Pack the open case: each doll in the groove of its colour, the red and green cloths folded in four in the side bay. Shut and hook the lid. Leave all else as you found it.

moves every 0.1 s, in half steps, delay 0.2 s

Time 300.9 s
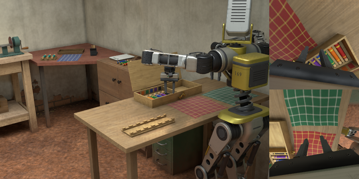C519 R626676792500600500575500433040e696610811 L552688772500600500405500531040e518614712

R479546482500526500500 L557504435500566500500e496492489
R481544483500524500500 L553506438500562500500e497498492
R486544487501518503500 L537518455498544499500e500508500
R492542492501510503500 L519526476498524499500e499514502
R496524498500504500500 L508518491498510499500e499510502
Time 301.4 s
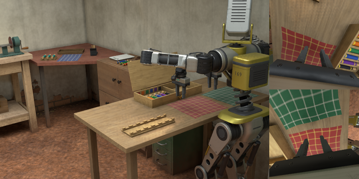C519 R621688787500600500557500418040e687617812 L567689754499600501440499580041e516613708

R498508499 L503508497e499500502
R500502500
hold
L500500500
hold
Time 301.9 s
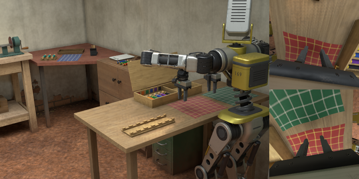C519 R620693786500600500554500416040e685620812 L568693752500600500446500584041e516614709

hold
R499514497 L500516500
R499532497 L498532499
R497544497 L497546497
R498550495 L497552497
R496552494 L499552497
R497548497 L498548499
